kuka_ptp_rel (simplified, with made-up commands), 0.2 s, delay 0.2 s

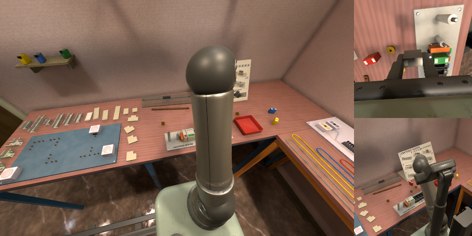R joints -17 24 -52 113 23 53 -136, 444 -195 104, 0 -1 -100, -100 0 0, 35. Torso joints 473. Base. Head -12 49. Camera 9 135 632, 65 -13 -75, -20 -98 0

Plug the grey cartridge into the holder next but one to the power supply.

PTP_REL {A1 -8.48, A2 -6.24, A3 -1.53, A4 6.44, A5 -6.00, A6 -3.21, A7 9.65}
GRIP(0.0)
